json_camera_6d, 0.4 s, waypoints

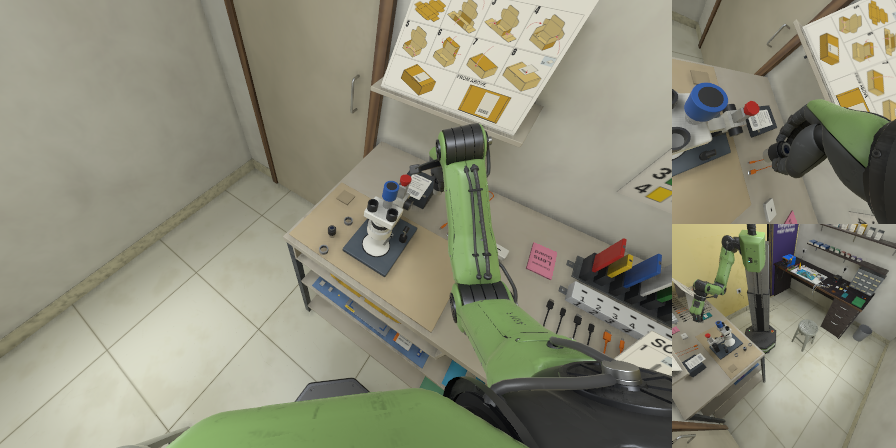R 267 -108 690, 30 57 76, 3 -80 59, 23, tips 15 28 124, 24 66 125, 6 65 125, -10 43 56. Base. Camera 822, 0 -58 -82
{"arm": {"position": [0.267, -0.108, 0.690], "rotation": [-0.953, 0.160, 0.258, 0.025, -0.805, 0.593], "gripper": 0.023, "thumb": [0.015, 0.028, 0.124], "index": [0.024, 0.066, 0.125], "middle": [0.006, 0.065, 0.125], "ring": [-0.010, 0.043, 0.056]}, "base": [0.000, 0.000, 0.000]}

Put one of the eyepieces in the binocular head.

{"arm": {"position": [0.202, -0.125, 0.649], "rotation": [-0.939, 0.315, 0.140, -0.175, -0.786, 0.593], "gripper": 0.008, "thumb": [0.017, 0.043, 0.120], "index": [0.023, 0.058, 0.123], "middle": [0.006, 0.058, 0.123], "ring": [-0.010, 0.043, 0.056]}, "base": [0.000, 0.000, 0.000]}
